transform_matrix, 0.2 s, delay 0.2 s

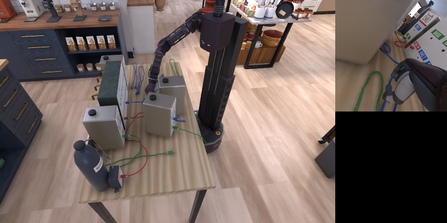R 566 -57 907, 0 0 -100, 85 52 0, 12, tips 14 22 90, 14 57 92, 5 37 62, -8 33 56, -17 33 50. Base. Camera 1064 887 1830, -39 -58 -71, -82 57 0
matrix: -0.522 0.853 0.001 0.566 0.853 0.522 0.001 -0.057 0.000 0.002 -1.000 0.907; gripper: 0.012; thumb: 0.014 0.022 0.090; index: 0.014 0.057 0.092; middle: 0.005 0.037 0.062; ring: -0.008 0.033 0.056; little: -0.017 0.033 0.050
base: 0.000 0.000 0.000

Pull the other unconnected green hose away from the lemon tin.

matrix: -0.501 0.866 0.001 0.578 0.866 0.501 0.001 -0.028 0.000 0.001 -1.000 0.877; middle: 0.005 0.037 0.063; ring: -0.009 0.034 0.055; little: -0.018 0.034 0.049
